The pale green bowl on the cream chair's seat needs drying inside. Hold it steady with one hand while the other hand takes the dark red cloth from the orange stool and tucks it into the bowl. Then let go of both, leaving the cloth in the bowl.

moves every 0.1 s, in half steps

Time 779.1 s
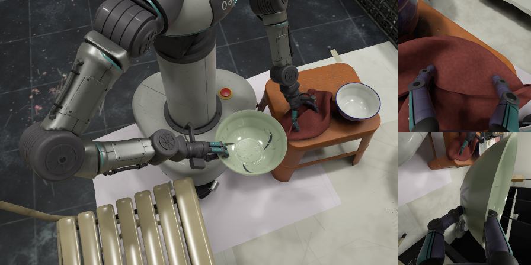C561 R503692348577560520559420515000t500495595i508503595m492503596e432631321 L568746401548577458433501426080t500545596i508455597m492452595e533667446

Lm500505502
R502500502 L500504502497500505500m500507503
R502500500500500498500 Li500501500m500508504
R502498500 Lm500510504
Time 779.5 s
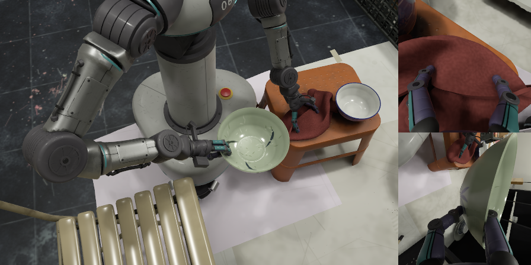C561 R504692349577561521558420516000t500495595i508502595m492503596e432631321 L568747400548578459433503426081t500545596i508455597m492451594e532667445

Lm500511505
Lm500512505
Li500501500
R504498501 Lm500513506
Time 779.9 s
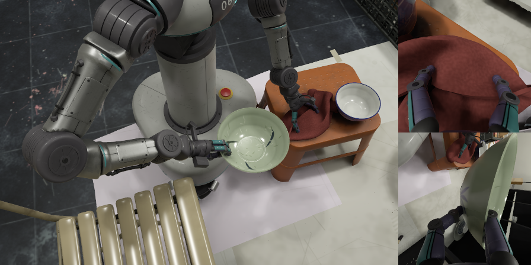C561 R504692349577560521558420516000t500495595i508502595m492503596e432631321 L568747401548578460433503426081t500545596i508455597m492451594e532667445

R506498501 Lm500514506
Li500502500m500515506
Lm500516506
Lm500517506
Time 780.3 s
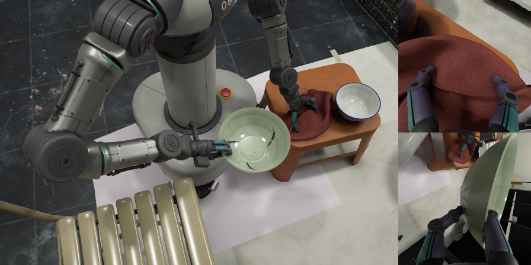C561 R505692349577560521558420516000t500495595i508502595m492503596e433632321 L568747401549578460433504426080t500545596i508456596m492451595e532667445

Li500501501m500518506
Lt500497500i500505500m500511503
Lt500495500i500506500m500509502
hold
Lt500496500i500506500m500511502
Li500507500m500512503
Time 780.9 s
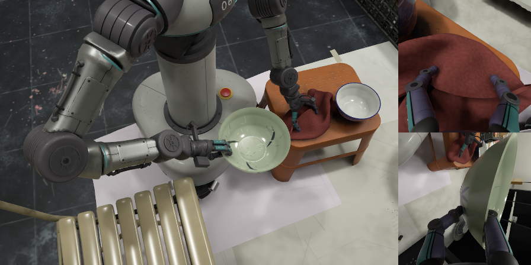C561 R505692349577560521558420516000t500495595i508502595m492503596e433632321 L568747400548578460433503426074t500541596i508460596m492451593e532667444

Lt500498500m500513503
Lt500498500i500507501m500514504
Lt500498500i500508501
Lt500498500m500514504
hold
Lt500498500
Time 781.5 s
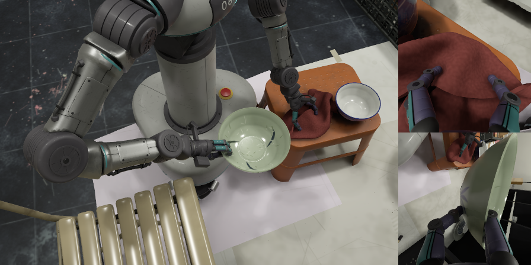C561 R505692349577560521558420516000t500495595i508502595m492503596e433632321 L568747401548578459433503426068t500538596i508465596m492453593e532667445

Lt500498500
Rt500528476m500478483 Lt500498500
Lt500498500
Lm500509504
hold
Lt500498501i500501501
Lm500509504
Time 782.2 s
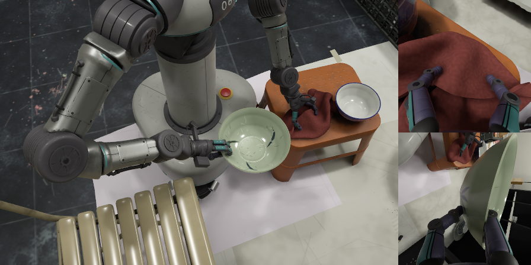C561 R505692349577560521558420516000t500494595i508502595m492503595e433632321 L568747401548578459433503426067t500535596i508464597m492452593e532667445

Li500501500
Lt500497500i500506500m500514504
Lt500481498i500518499m500526504
Lt500467492i500529496m500537501
Lt500466488i500531493m500541499
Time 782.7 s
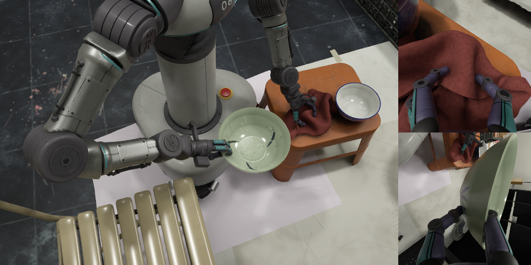C561 R505692349577560521558420516000t500494595i508502595m492503595e433632321 L569747401549578460433503426033t500513593i508479596m492457594e532667445

Li500525493m500541497
Lt500482489i500526489m500547490
Lm500545489
L493492495t500485490i500524489
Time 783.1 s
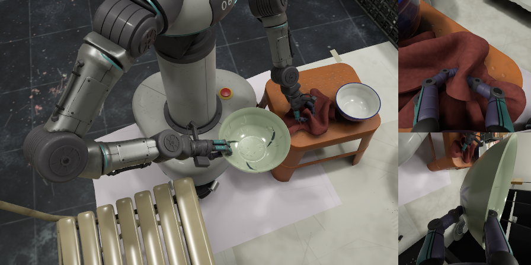C561 R505692349577560521558420516000t500494595i508502595m492503595e433632321 L569746401548578460433503426011t500504590i508488595m492477594e533667445

L492476497t500484489i500524488m500536490
L494454503t500482487i500524487e527486563
L491432507t500480486m500527489
L489418508t500479485i500523487m500527488
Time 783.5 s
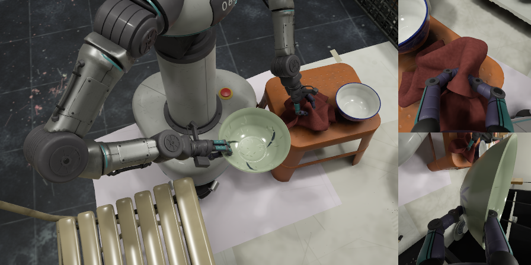C561 R505692349577561521558420516000t500494595i508502595m492503595e433632321 L567737401547578458433500426007t500506592i508491596m492485595e538663457

R500498500 L489412506500502500500t500479484i500524486m500527487
L492410501500504500500t500478483
L493408495498506500500i500524485m500527486
L494404487498510500500
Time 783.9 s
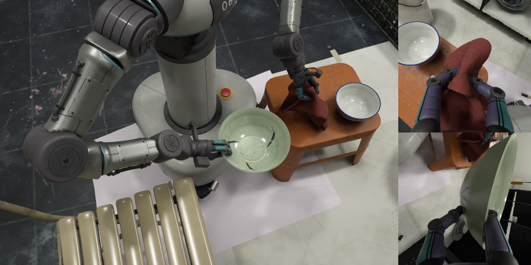C561 R505692349577561521558420516000t500494595i508502595m492503595e432631321 L565715401545578456431500428007t500507592i508492596m492486596e546655468

L493402481498512500500t500477483e527462520
L495400477498514500500e526464512
L496400474498516498500e529462506
L496400474500516498500e528462500
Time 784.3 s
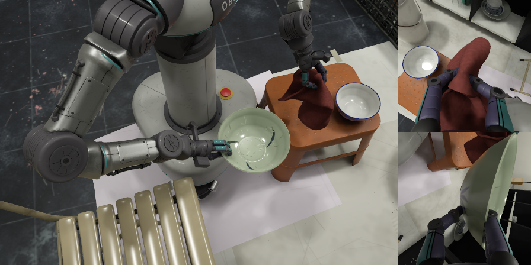C561 R505692349577561521558420516000t500494595i508502595m492503595e432631321 L564693396541577451423500436007t500507593i508492596m492487596e553646471

L496400472500516500500e527462494
L496400472498518500500t500476482e527462490
L494400471498518498500
L489402469498516498500
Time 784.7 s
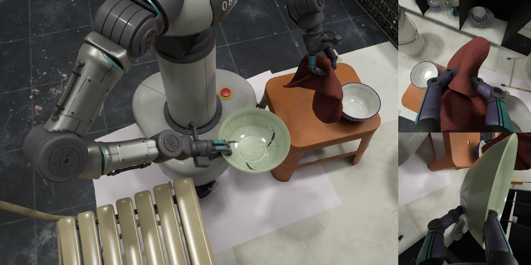C561 R505692349577561521558420516000t500494595i508502595m492503595e432631321 L562671390535576445416500446007t500507593i508492596m492488596e559638468

L485404464498518500500t500476481
L478408459498520500500
L469414454500520498500e522472444
L458424448500520498500
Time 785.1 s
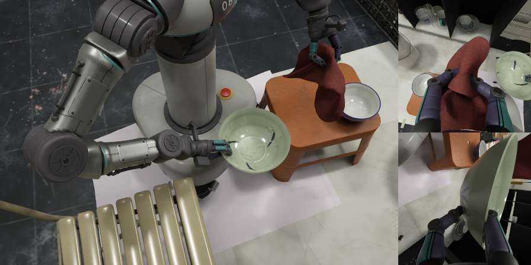C561 R505692349577561521558420516000t500494595i508502595m492503595e432631321 L557652381527576440409500459006t500508593i508492596m492488595e565630459

L447436441498520500500
L438450438498520500500
L432466435498520498500e495490410
L426480434498518498500e484498407
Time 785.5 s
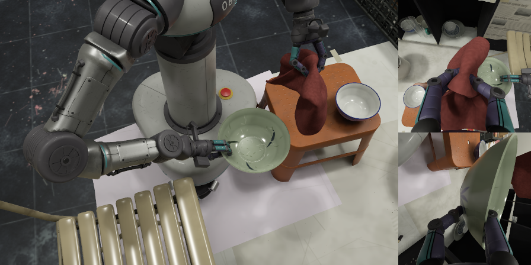C561 R505692349577561521558420516000t500494595i508502595m492503595e432631321 L543642367518575436404500472006t500508593i508493596m492489595e566626440

L422490435498516500500m500524487e476496408
L424494436498516500500e469494414
L428494440498516498500e467496424
L438496450498514500500
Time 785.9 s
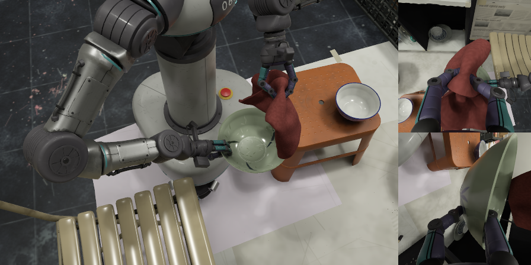C561 R505692349577561521558420516000t500494595i508502595m492503595e432631321 L526641353511574434401500483006t500508593i508493596m492489595e560625421

R502498502502500498500 L454496462500510500500
L472496476500506500500
hold
L496500499
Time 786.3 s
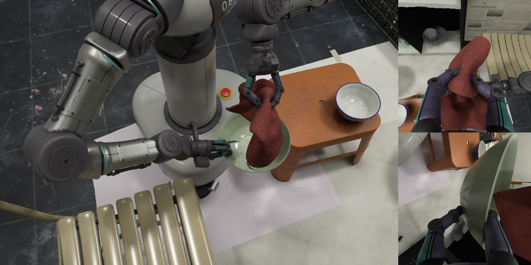C561 R505692349577560522558420516000t500494595i508503595m492503595e432632321 L521640349509574434401500487006t500508593i508493596m492489595e556623415

hold
hold
hold
hold
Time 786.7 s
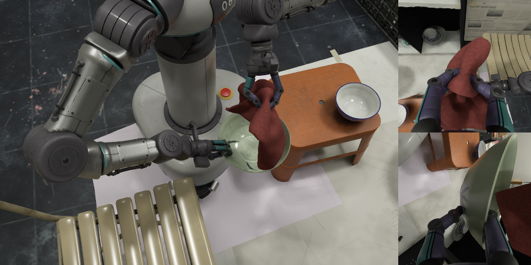C561 R505692349577560522558420516000t500494595i508502595m492503595e432632321 L521641349509574434401500487006t500508593i508493596m492489595e556623414

hold
hold
hold
hold
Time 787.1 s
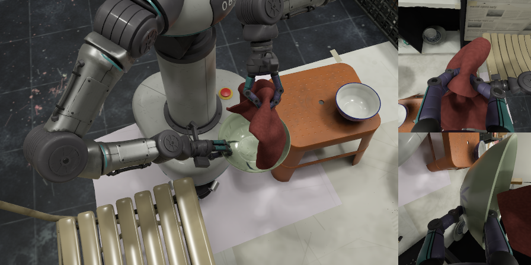C561 R505692349577560522558420516000t500494595i508502595m492503595e432632321 L521641349509574434401499486006t500508593i508493596m492489595e556623415

hold
hold
hold
hold
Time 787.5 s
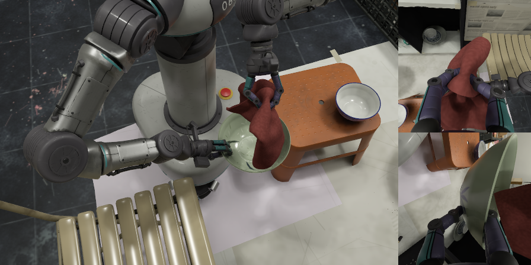C561 R505692349577560522558420516000t500494595i508502595m492503595e432632321 L521641349509574434401499486006t500508593i508493596m492489595e556623415

hold
hold
hold
hold
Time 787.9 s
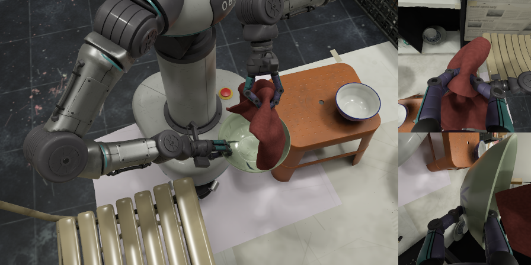C561 R505692349577560522558420516000t500494595i508502595m492503595e432632321 L521641349509574434401499486006t500508593i508493596m492489595e556623415

hold
Rt500527477i500479485
hold
hold
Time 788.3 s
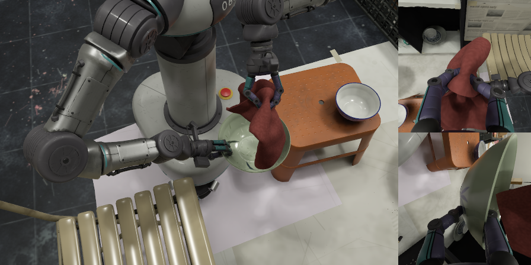C561 R505692349577560522558420516000t500494595i508502595m492503595e432632321 L521641349509574434401499486006t500508593i508493596m492489595e556623415

hold
hold
hold
hold
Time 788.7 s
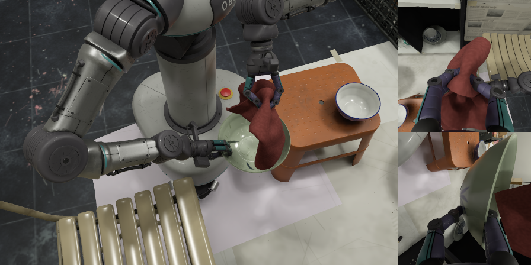C561 R505692349577560522558420516000t500494595i508502595m492503595e432632321 L521641349509574434401499486006t500508593i508493596m492489595e556623415

hold
hold
hold
hold
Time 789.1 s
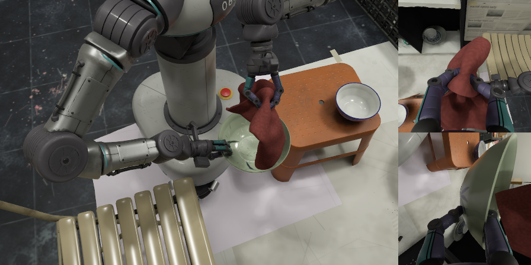C561 R505692349577560522558420516000t500494595i508502595m492503595e432632321 L521641349509574434401499486006t500508593i508493596m492489595e556623415

hold
hold
hold
hold
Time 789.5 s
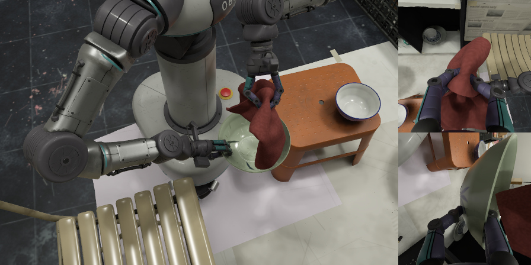C561 R505692349577560522558420516000t500494595i508502595m492503595e432632321 L521641349509574434401499486006t500508593i508493596m492489595e556623415

L502502502
L507514509
L515528518
L515540522
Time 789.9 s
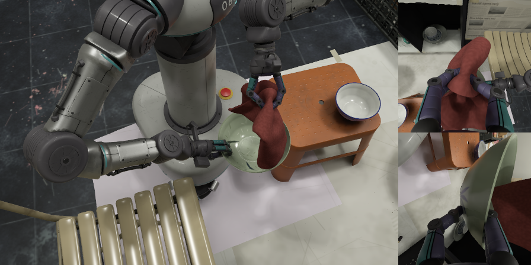C561 R505692349577560522558420516000t500494595i508502595m492503595e432632321 L523645351509574434401499486006t500508593i508493596m492489595e557625417

L513550518
L508558513e502538526
L501564508e495544521
L497564505
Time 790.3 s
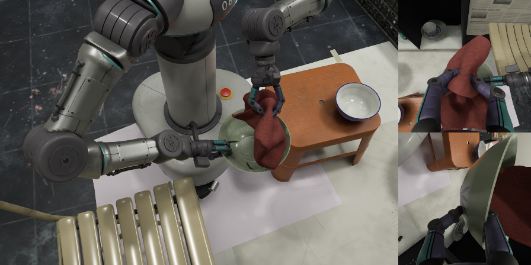C561 R505692349577560522558420516000t500494595i508502595m492503595e432632321 L525658353509574434401499487006t500508593i508493596m492489595e558633423

L494564501
L490562499502502500500
L488558500504502499500
L490556499506502499500
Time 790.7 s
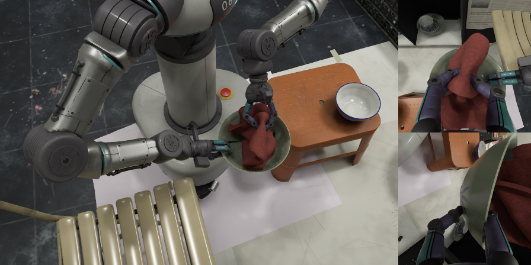C561 R505692349577560522558420516000t500494595i508502595m492503595e432632321 L523671353508576435401500487006t500508593i508493596m492489595e555640424

L490554499506500501500
L492552501506500501500e482528501
L492550501506502501500
L496548501506502499500
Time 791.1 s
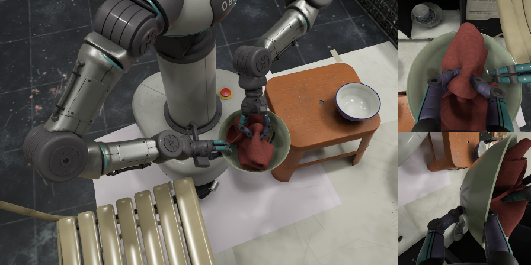C561 R505692349577560522558420516000t500494595i508502595m492503595e432632321 L521683353508579439401500487006t500508593i508493596m492489595e551645424

L498546500506500501500
Rt500528475i500479484m500478484 L498544500506500501500
L498538500506500501500
L500524500
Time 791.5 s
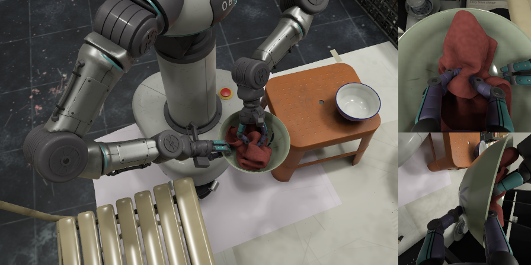C561 R505692349577561521558420516000t500493595i508502595m492503595e432632321 L520692353507582443401499487006t500508593i508493596m492490595e549648423

hold
hold
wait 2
L502502502
L502504502t500479485i500519489m500519490
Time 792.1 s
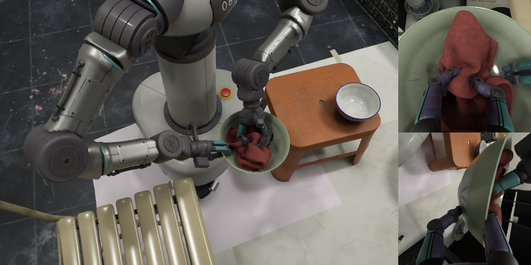C561 R505692349576561521559421516000t500493595i508502595m492503595e433632321 L520692353507582443401499487006t500508593i508493596m492490595e549648423

L502506502t500494497i500503498m500505498
L502506500t500514502i500485501m500488501
L502506500t500520503i500479501m500483502
L500506502t500522502i500477500m500481501
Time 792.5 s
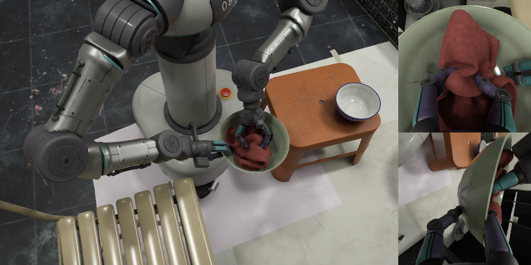C561 R505692349576561521559421516000t500493595i508501595m492502595e433631321 L520693353507582443401499487023t500517595i508484596m492482596e548648423

L500504502t500519500i500481499m500483500
Lt500514500i500485499m500487500
Lt500511499m500490499
Lm500494500
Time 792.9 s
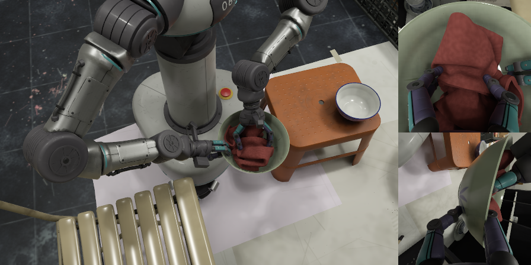C561 R504692349576561521559421516000t500493595i508502595m492502595e432631321 L521693353507582443401499487054t500531596i508466596m492466596e548648423

L500496502504500499500t500513499i500491499m500492499
L499490504512500500500t500513499m500492499
L497480507518500501500t500512499m500494500
L495472509523500503500i500497500m500498500
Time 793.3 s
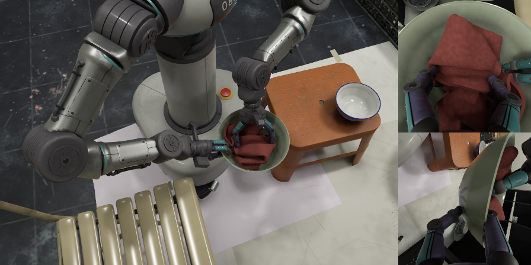C561 R505692349577560522558420516000t500494595i508502595m492503595e432631321 L520690355507587451401500487071t500540595i508459595m492458596e549646421

L491462509525500504500t500494501i500506502m500506502e501478478
L489452508527500504500t500477500i500517502m500517502
L484438504525500502500t500464494i500527499m500528499
L480426501521500503500t500462486i500532494m500532494
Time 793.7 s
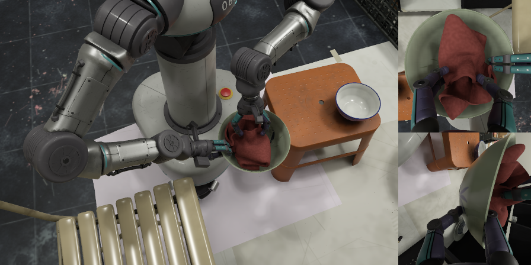C561 R505692349577560522558420516000t500494595i508502595m492503595e432632321 L517679356504595468401500487026t500515594i508478597m492477597e549639415

L477420497514500502500t500476489i500522494m500523494
L479416495t500487495i500518494m500519493
L479414493500500500500t500497503i500508499m500508499e492464473
L479414493496500501500t500501504i500504500m500504500e490466475
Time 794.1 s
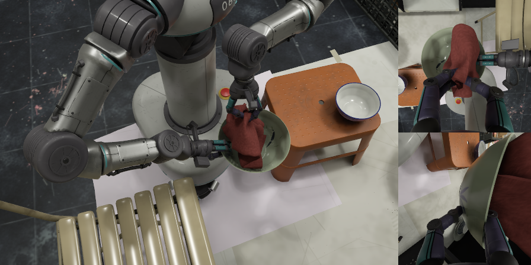C561 R505692349577560522558420516000t500494595i508502595m492503595e432632321 L513660355503596472401500487002t500502590i508490595m492489595e548630408

L481424495496500499500t500502504i500503500m500503500e493460479
L483440496t500503503e495454482
L489462496498500500500t500502502i500501500m500501500e498460488
L496484499t500502501e502484498
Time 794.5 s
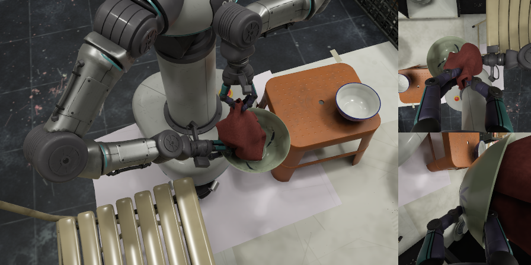C561 R505692349577560522558420516000t500494595i508502595m492503595e432632321 L510649354504595469401500487004t500506594i508491596m492490596e547622405

L500496500t500502502i500500501
Lm500499500
Lt500502501i500499501m500499501
Lt500501500
Li500501500m500501500
Li500501500m500501500
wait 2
L514512500496500499500t500497499i500502499m500502499
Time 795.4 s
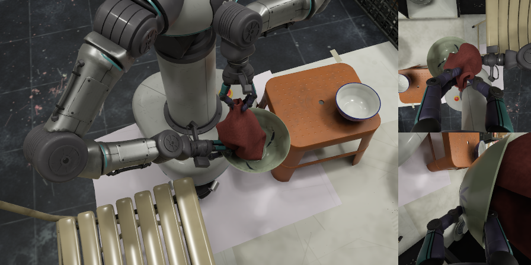C561 R505692349577560522558420516000t500494595i508502595m492503595e432632321 L510649354504595469401500487008t500508595i508491597m492489597e547621405

L530526498490500497500t500487494i500510496m500510496
L538536496488500498500t500477485i500518490m500519491
L540544496486500498500t500474477i500523485m500523486
L536550497486500498500t500475477i500523485m500522486
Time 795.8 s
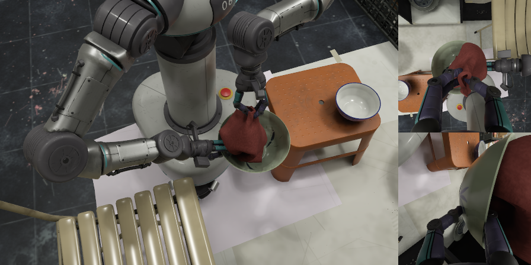C561 R505692349577560522558420516000t500494595i508502595m492503595e432632321 L516655353505593463401500487000t500504594i508493595m492493595e552626411

L528556498486500498500t500475478
L520558499486500498500i500522486
L512558500486500498500e502544528
L508558501488500498500
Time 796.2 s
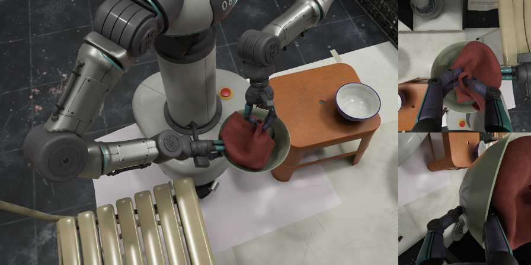C561 R505692349577560522558420516000t500494595i508502595m492503595e432632321 L522669353507587452401500487000t500503593i508494595m492494595e554634417

L504558501490500499500
L502554502492500499500
L498552502492500499500
L496550503494500499500
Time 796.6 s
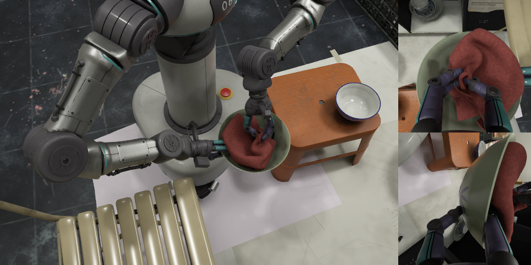C561 R505692349577560522558420516000t500494595i508502595m492503595e432632321 L522682353507584446401500487000t500503593i508494595m492494595e552641421

L494548503496500499500m500521487
L494544501496500501500
L496538501496500501500
L498524502
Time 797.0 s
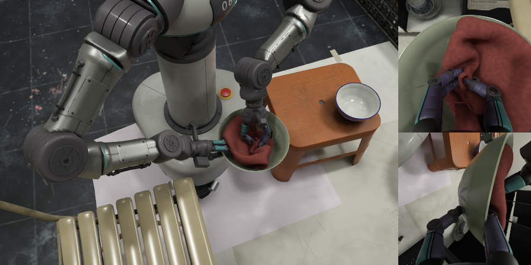C561 R505692349577560522558420516000t500493595i508501595m492503595e432632321 L522691353507582443401500487000t500503593i508494595m492494595e550645422

L498510502
hold
hold
hold
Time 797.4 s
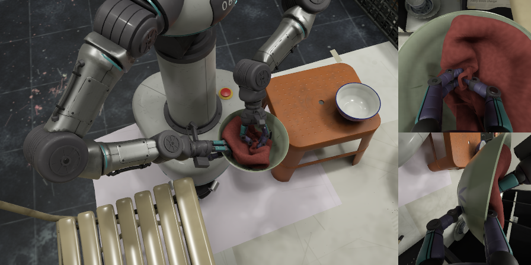C561 R505692349576561521559421516000t500493595i508501595m492502595e433631321 L521692353507582443401500487000t500503593i508494595m492494595e550646422

hold
L512502502
L523502507e508500515
L529502508e511500517
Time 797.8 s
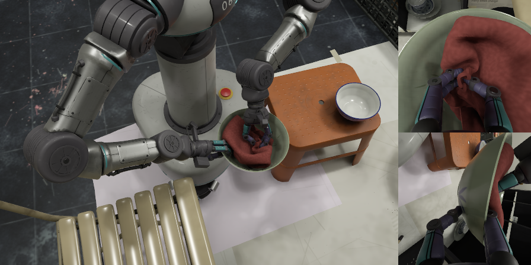C561 R505692349577561521558421516000t500493595i508501595m492502595e433631321 L523692354507582443401499487000t500503593i508494595m492494595e550646424

L527502506
L519500503
hold
hold
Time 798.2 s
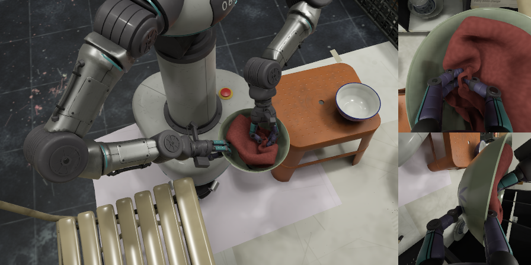C561 R505692349577561521558420516000t500493595i508501595m492502595e433632321 L527692354507582443401499487000t500503593i508494595m492494595e552645425

hold
L500502502t500479482i500519488m500518489
Lt500493495i500506497m500505498
L498500500t500514502i500489501m500488502
L496500501t500521502i500482501m500482502
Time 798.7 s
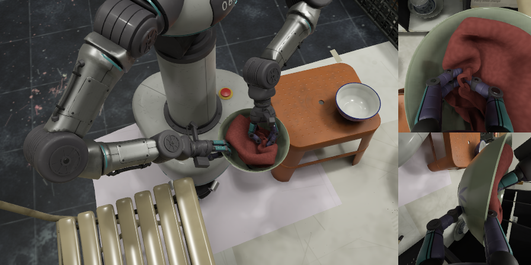C561 R505692349577561521558421516000t500493595i508501595m492502595e432632321 L526692354507582443401500487001t500505593i508492595m492494594e552645425

Lt500523502i500480501m500479502
L498500500t500521501i500482500m500479501
Lt500516500i500486500m500480501
Lt500511500i500488500m500482500
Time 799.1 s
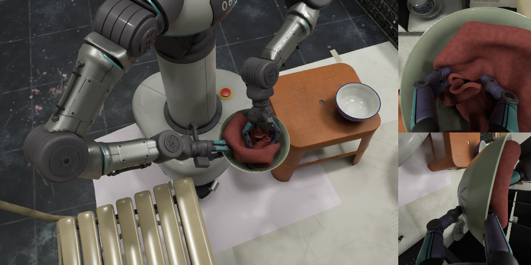C561 R505692349577561521558420516000t500493595i508501595m492502595e433632321 L525692354507582443401499487039t500528595i508477596m492481595e552646425

Lm500483500
Lt500501500i500496501m500493501
Lt500485499i500509500m500508500
Lt500476495i500516497m500514497
